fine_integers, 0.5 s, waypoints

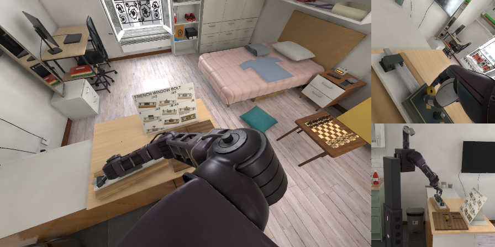R 508 46 112, 1 0 -100, 100 -8 1, 12, tips 14 23 105, 12 58 106, 5 38 52, -9 35 47, -18 35 43. Base. Head -48 55. Camera 99 -55 810, 38 -43 -82, -74 -67 0
50796,4605,11211,23022,21292,29,1192,1436,2308,10451,1209,5762,10583,517,3758,5247,-873,3540,4730,-1810,3472,4281,0,0,0,-8366,9591

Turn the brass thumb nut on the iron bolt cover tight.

50650,4660,11141,12324,28976,-99,1447,1434,2069,10442,1227,5923,10572,516,3658,5447,-798,3471,4805,-1742,3477,4349,6,5,1,-8363,9591
